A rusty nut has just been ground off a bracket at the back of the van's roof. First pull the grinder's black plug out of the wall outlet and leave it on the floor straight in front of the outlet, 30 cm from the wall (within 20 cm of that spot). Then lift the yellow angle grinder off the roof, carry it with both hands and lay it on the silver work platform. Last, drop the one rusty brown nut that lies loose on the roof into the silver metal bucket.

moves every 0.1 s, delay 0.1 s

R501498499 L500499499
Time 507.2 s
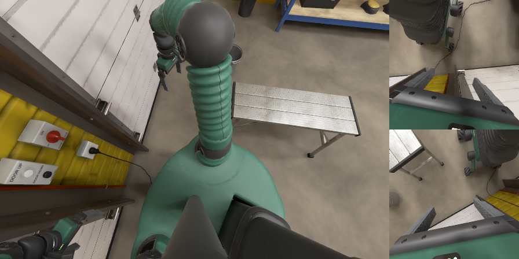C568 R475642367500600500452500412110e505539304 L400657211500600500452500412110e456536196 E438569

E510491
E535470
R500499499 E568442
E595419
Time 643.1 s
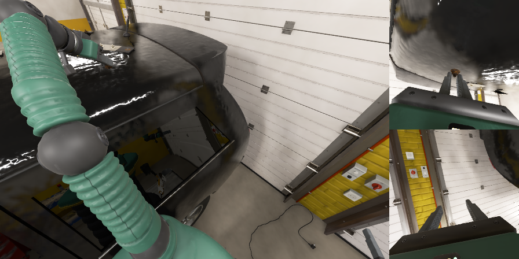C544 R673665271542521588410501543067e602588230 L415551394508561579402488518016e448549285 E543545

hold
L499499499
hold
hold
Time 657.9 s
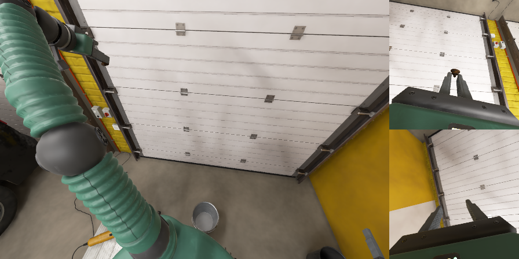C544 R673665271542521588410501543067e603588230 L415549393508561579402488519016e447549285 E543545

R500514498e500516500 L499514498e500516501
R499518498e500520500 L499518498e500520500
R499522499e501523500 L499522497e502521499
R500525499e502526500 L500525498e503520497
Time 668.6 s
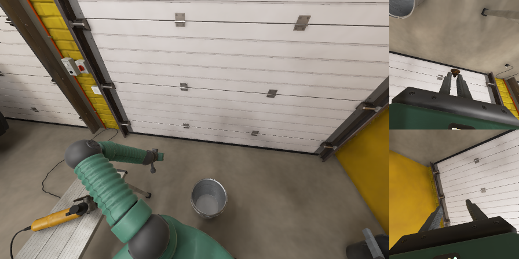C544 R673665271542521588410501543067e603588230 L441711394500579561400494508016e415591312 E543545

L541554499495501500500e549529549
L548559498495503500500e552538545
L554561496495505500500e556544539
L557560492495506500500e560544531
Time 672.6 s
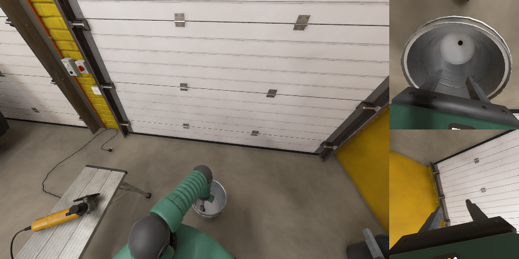C544 R673665271542521588410501543067e602588230 L527790354519593530416500554070e508651325 E543545

L500453500
L499449500
L499449500
L500452500
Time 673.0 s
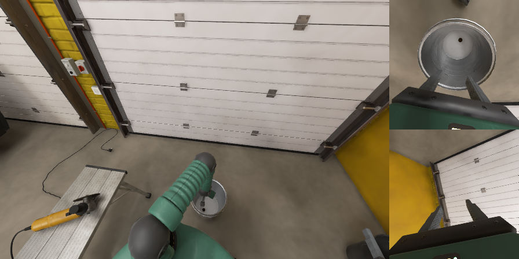C544 R673665271542521588410501543067e602588230 L527768354519593530416500554070e511626330 E543545

L500456500
L500463500
L499470500
L499482500
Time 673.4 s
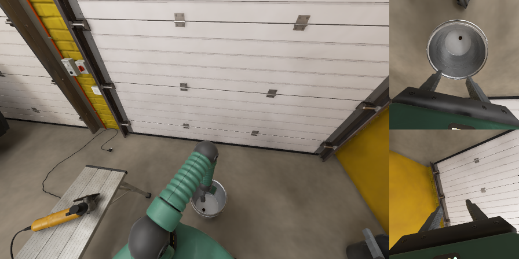C544 R673665271542521588410501543067e602588230 L527753355519593530416500554070e511611329 E543545

L499492500
hold
hold
hold
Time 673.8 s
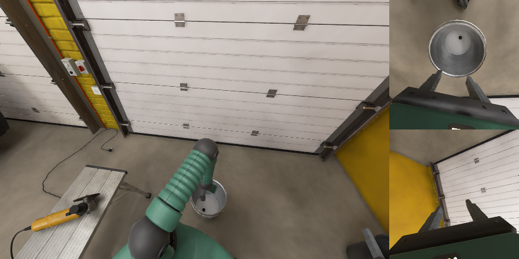C544 R673665271542521588410501543067e602588230 L527751355519593530416500554070e510609329 E543545

hold
hold
hold
hold
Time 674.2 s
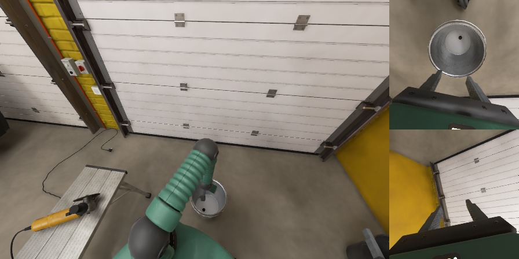C544 R673665271542521588410501543067e602588230 L527751355519593530416500554070e510609329 E543545

hold
hold
hold
hold
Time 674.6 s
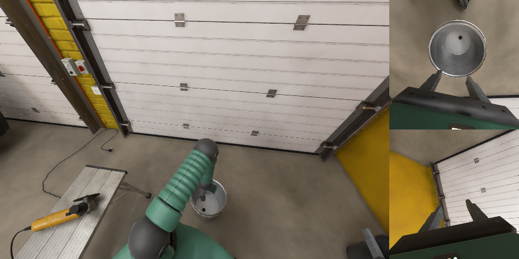C544 R673665271542521588410501543067e602588230 L527751355519593530416500554070e510609329 E543545

done
